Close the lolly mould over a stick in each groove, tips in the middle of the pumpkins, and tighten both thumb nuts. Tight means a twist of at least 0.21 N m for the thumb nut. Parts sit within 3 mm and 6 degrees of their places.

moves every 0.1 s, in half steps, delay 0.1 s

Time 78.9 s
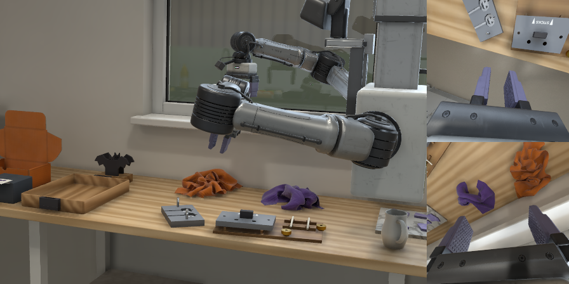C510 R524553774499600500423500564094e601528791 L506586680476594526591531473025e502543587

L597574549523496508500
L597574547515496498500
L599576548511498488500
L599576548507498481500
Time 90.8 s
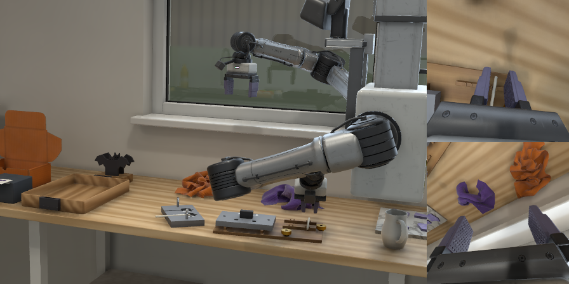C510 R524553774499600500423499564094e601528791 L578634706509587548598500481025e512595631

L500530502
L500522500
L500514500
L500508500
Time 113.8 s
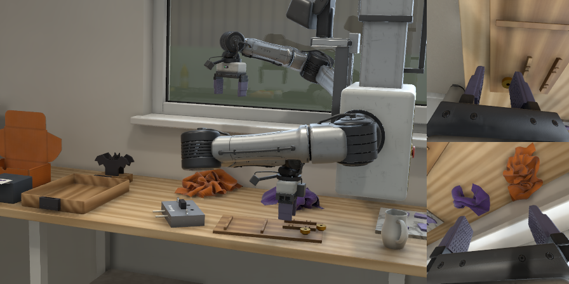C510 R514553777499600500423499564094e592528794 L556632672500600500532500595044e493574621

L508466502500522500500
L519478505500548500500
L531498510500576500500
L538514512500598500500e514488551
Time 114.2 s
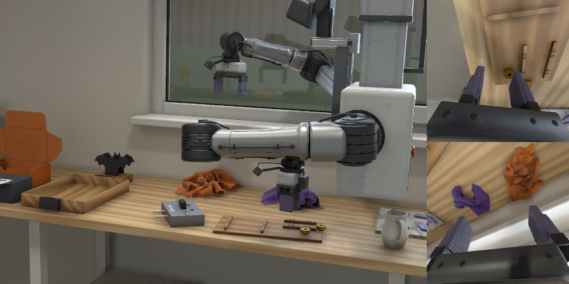C510 R514553777499600500423499564094e592528794 L559626673500600500553500585044e493570624

L540520512500606500500e515490553
L540524512500606500500e519490556
L538524512500602500500
L531520508500580500500
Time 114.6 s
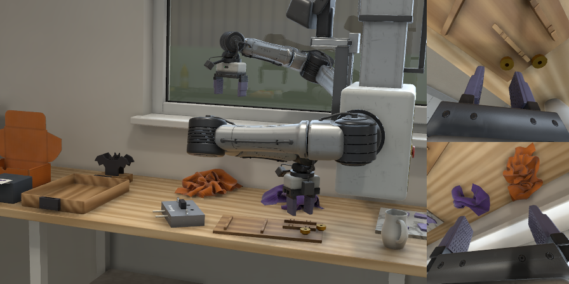C510 R514554777499600500423500564094e592528794 L567630675500600500596500527044e497568634

L521512505500552498500
L510506502500526498500
L502502500500510500500
hold
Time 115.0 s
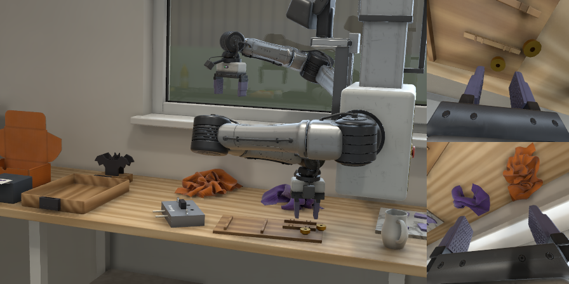C510 R514553777499600500423499564094e592528794 L571632676500600500600500494044e499568641

hold
L500514500
L500528500
L502536500
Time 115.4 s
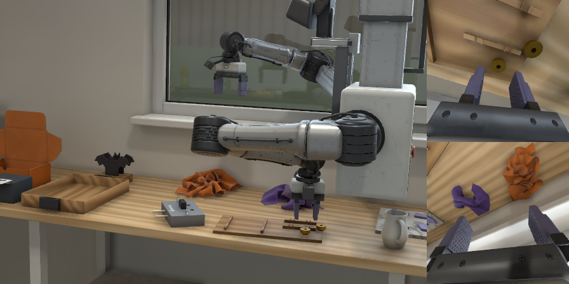C510 R514553777499600500423499564094e592528794 L571634676500600500600500494044e499568641

L502536500
L500536500
L500530500
L500522500
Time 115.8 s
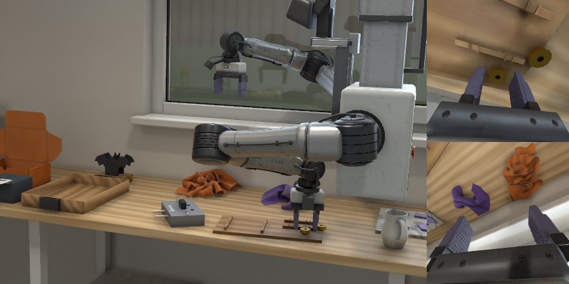C510 R514553777499600500423499564094e592528794 L571642676500600500600500494044e500574641

L500514500
L500508500
hold
hold
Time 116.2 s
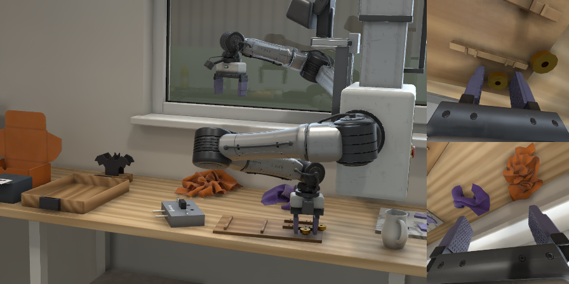C510 R514553777499600500423499564094e592528794 L571644676500600500600500494044e500576641

hold
L500500500500498500460
L500500500500498500460
L500500500500500500460
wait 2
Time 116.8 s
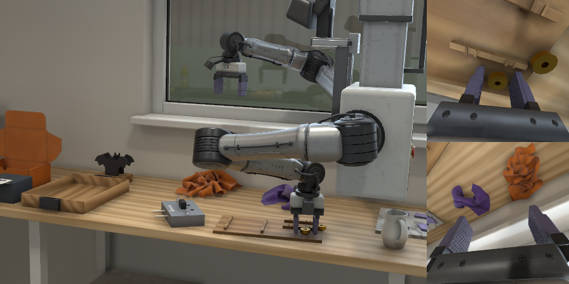C510 R514553777499600500423499564094e592528794 L571644676500600500600500494044e501577641

L498500500500500500465
hold
L500500500
L500492500
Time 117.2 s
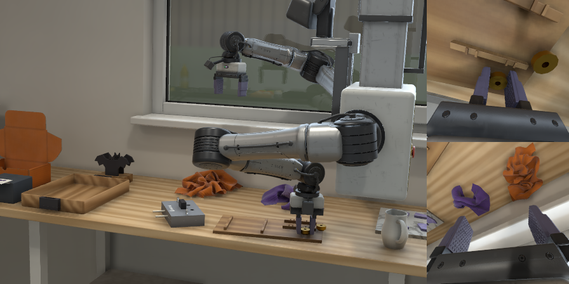C510 R514553777499600500423499564094e592528794 L571644676500600500600500494027e500576640

L500478500
L500454500e494464500
L498426501502498500500e494442500
L483416510508486500500
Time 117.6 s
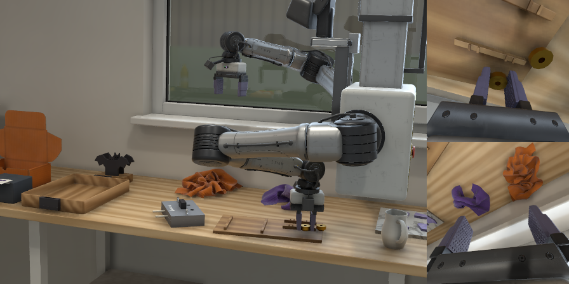C510 R514553777499600500423499564094e592528794 L571640676500600500600500494027e500573641

L461430523518468502500
L430456542530442503500
L400478561541418502500
L381492571548404500500e474534413
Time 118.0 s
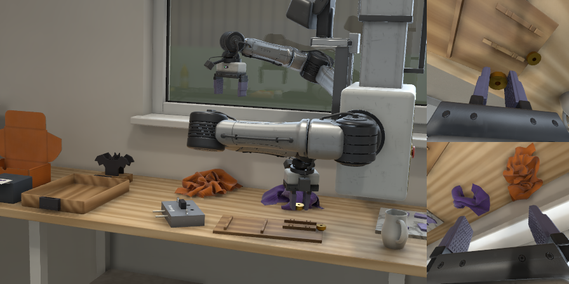C510 R514553777499600500423499564094e592528794 L563626681497599512599501516027e496564633

L372498573552400497500e485548422
L372498573549400492500e491554436
L371500571541402484500e499556454
L371500571533404475500e504554474
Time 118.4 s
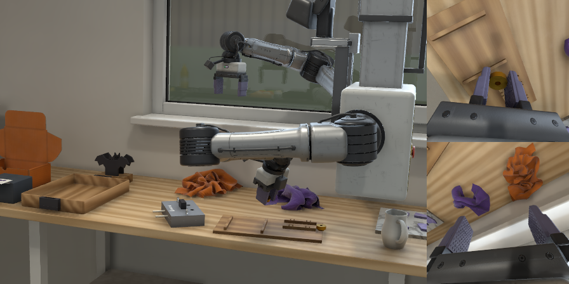C510 R514553777499600500423499564094e592528794 L539624695483591538566483573027e492573618

L373500569530404470500e508552492
L374502567523404465500e512546511
L376506566516404461500e514538533
L381508563507406456500e516526550
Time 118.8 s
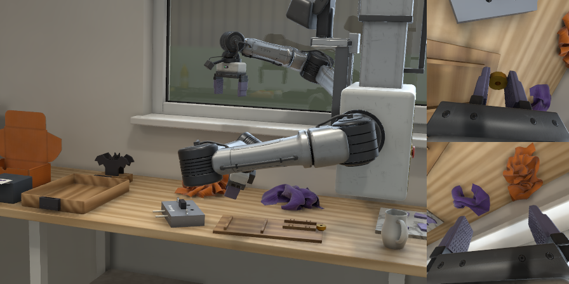C510 R514554777499600500423499564094e592528794 L513624709473588540502459591027e494583615

L389510557495410455500
L400512551487416455500
L419510544483428463500
L433510537481438468500
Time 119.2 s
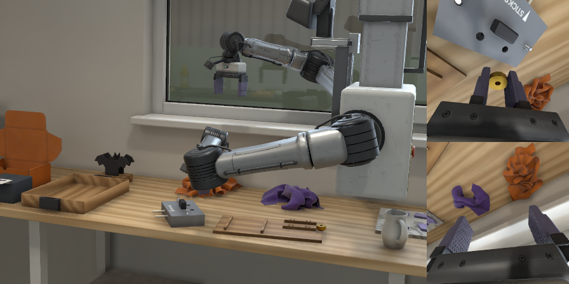C510 R514553777499600500423499564094e592528794 L492626719479594526443467575027e498586628

L440508532482446473500
L448508528483452477500
L457506524484460482500
L475504516486474488500
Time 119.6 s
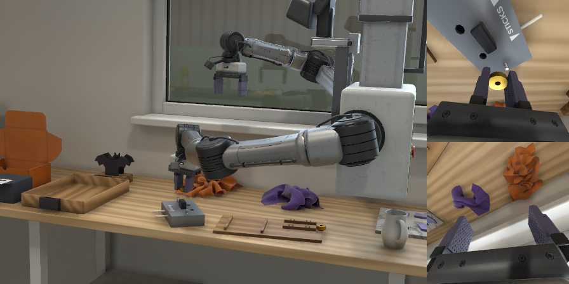C510 R514553777499600500423499564094e592528794 L478628727494600508411491545027e505582647

L492500508493488496500
hold
hold
hold
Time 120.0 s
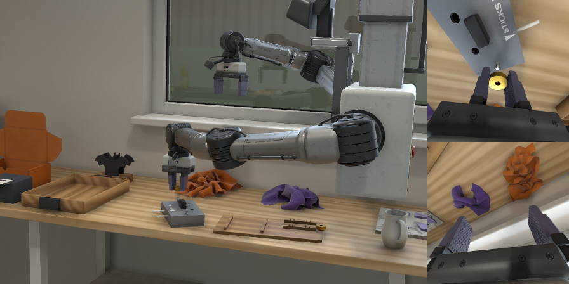C510 R514553777499600500423499564094e592528794 L473628729500600500405500531027e511579657

hold
hold
L500504500
L502508500
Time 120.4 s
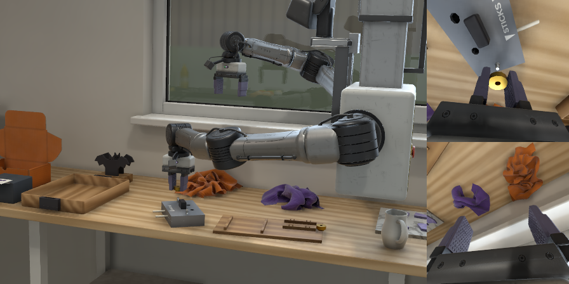C510 R514553777499600500423499564094e592528794 L473628729500600500405500531027e511579657

L502510500
L502510500
L500512500
L500512500
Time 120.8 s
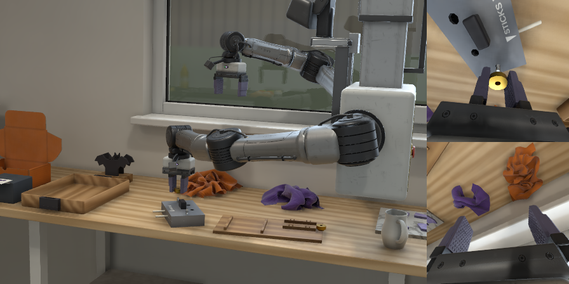C510 R514553777499600500423499564094e592528794 L473630729500600500405500531027e511580657

L500510500
L500510500
L500510500
L500510500
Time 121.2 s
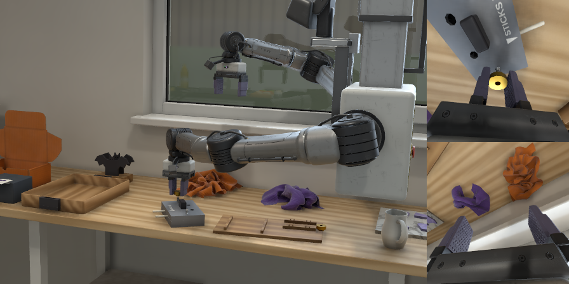C510 R514553777499600500423499564094e592528794 L473632729500600500405500531027e511581657

L500510500
L500510500
L500512500
L500512500
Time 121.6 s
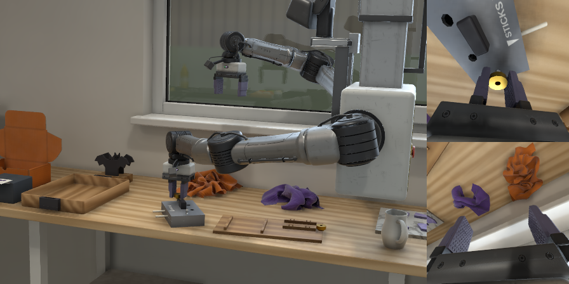C510 R514553777499600500423499564094e592528794 L473635729500600500405500531027e512582657

L500512500
L500510500
hold
L500504500
